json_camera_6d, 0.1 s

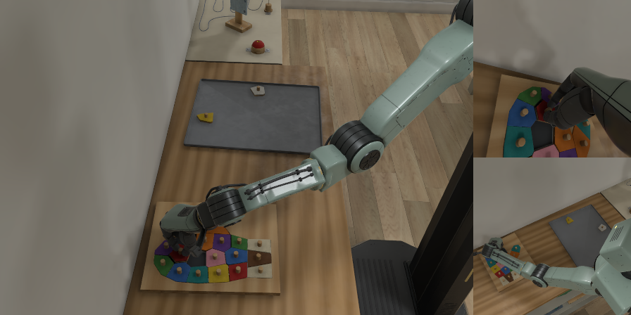R -142 231 1204, -3 71 71, -84 -40 37, 0, tips 20 42 149, 21 70 150, 8 53 86, -13 49 76. Base. Camera 1046, 1 -72 -70
{"arm": {"position": [-0.142, 0.231, 1.204], "rotation": [-0.545, 0.582, -0.603, -0.838, -0.400, 0.371], "gripper": 0.000, "thumb": [0.020, 0.042, 0.149], "index": [0.021, 0.070, 0.150], "middle": [0.008, 0.053, 0.086], "ring": [-0.013, 0.049, 0.076]}, "base": [0.000, 0.000, 0.000]}

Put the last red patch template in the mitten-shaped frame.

{"arm": {"position": [-0.144, 0.233, 1.204], "rotation": [-0.545, 0.582, -0.604, -0.838, -0.401, 0.370], "gripper": 0.000, "thumb": [0.019, 0.045, 0.148], "index": [0.021, 0.068, 0.150], "middle": [0.008, 0.053, 0.086], "ring": [-0.013, 0.049, 0.076]}, "base": [0.000, 0.000, 0.000]}
